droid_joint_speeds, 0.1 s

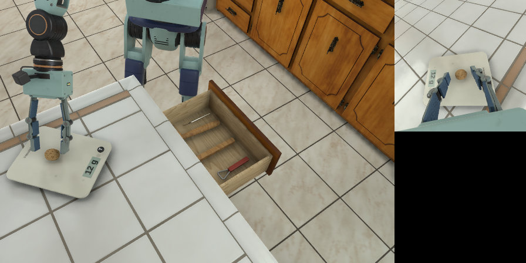R joints 16 38 2 102 82 13 82, 698 -102 295, 65 8 -76, 11 -99 0, 62. Torso joints 402. Camera 1065 313 971, -58 -8 -81, -19 98 5

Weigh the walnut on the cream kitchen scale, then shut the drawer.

[-0.08, -0.43, -0.08, 0.38, -0.15, 0.03, 0.20, 0.55, 0.000]
